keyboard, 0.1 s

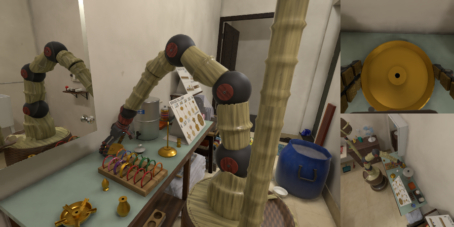R -330 484 885, -45 87 18, 38 0 92, 124. Base. Camera 501, 1 29 96, 100 -2 0

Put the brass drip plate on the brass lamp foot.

> d6 r19 s1 e1 x8
